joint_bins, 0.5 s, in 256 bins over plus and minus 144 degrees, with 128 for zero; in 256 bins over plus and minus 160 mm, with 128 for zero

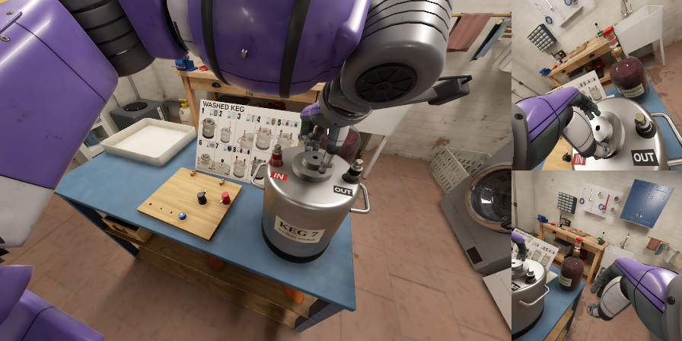R joints 122 95 -62 122 -79 64 -151, 435 -314 392, 17 32 -93, 97 10 21, 20, tips 15 29 125, 24 64 125, 6 64 125, -10 40 66. L joints 144 18 -97 110 78 -96 111, 483 -6 305, 0 -1 -100, -93 -36 0, 53, tips 15 -12 124, 24 -81 125, 6 -81 125, -10 -40 66. Torso joints 397. Base. Head 18 43. Camera 176 26 523, 70 23 -68, 32 -95 0

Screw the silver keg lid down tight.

128 128 128 128 128 128 128 53 128 128 128 128 128 128 128 128 128 128 128 128 132 113 117 104 153 117 162 125 128 123 128 128 132 128 128 132 128 128 128 128 128 128 128 128 128 128
